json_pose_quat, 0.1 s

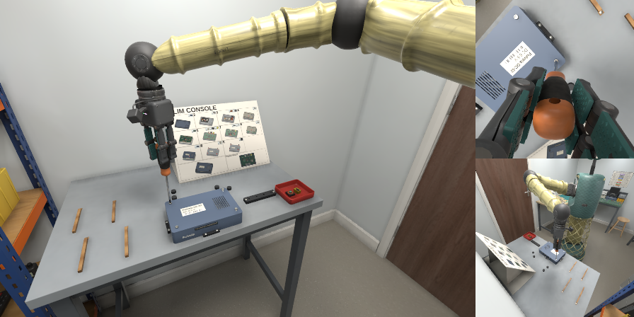R 839 -186 216, -1 -2 -100, 100 9 -1, 30. Base. Camera 329 110 472, 57 -70 -44, -77 -63 1
{"arm": {"position": [0.839, -0.186, 0.216], "rotation": [0.004, 0.676, 0.737, -0.012], "gripper": 0.030}, "base": [0.000, 0.000, 0.000]}

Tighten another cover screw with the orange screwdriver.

{"arm": {"position": [0.839, -0.186, 0.211], "rotation": [0.005, 0.829, 0.559, -0.012], "gripper": 0.022}}
